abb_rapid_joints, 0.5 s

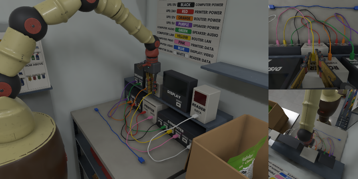R joints -6 34 22 70 1 50 4, 741 75 200, 6 1 -100, -3 100 1, 14. Torso joints 392. Base. Camera 85 -756 660, 50 77 -40, 84 -54 0
MoveAbsJ [-5.7,34.1,21.7,70.2,0.7,50.3,3.8], vmax, fine, tool0;
g_MoveTo 13.8;
Set_torso [391.6];
Set_base [0.0,0.0,0.0];

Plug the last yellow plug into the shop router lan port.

MoveAbsJ [-5.7,33.4,22.1,70.9,0.7,49.2,3.7], vmax, fine, tool0;
g_MoveTo 28.8;
Set_base [0.1,0.0,0.0];
